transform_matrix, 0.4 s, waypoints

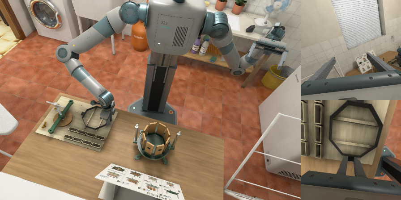R 416 -329 28, 0 0 -100, -98 19 0, 22. L 322 432 605, 87 -49 -7, -49 -86 -16, 128. Base. Camera 1039 -125 1148, -60 4 -80, -7 99 11
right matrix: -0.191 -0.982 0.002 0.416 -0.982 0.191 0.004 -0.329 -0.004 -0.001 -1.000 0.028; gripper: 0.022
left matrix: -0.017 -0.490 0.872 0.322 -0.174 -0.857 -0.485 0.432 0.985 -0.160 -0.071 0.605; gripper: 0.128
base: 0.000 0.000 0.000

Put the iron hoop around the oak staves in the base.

right matrix: -0.186 -0.983 0.003 0.416 -0.983 0.186 0.002 -0.330 -0.002 -0.003 -1.000 0.057; gripper: 0.000
left matrix: -0.018 -0.489 0.872 0.322 -0.175 -0.857 -0.485 0.432 0.984 -0.161 -0.070 0.606
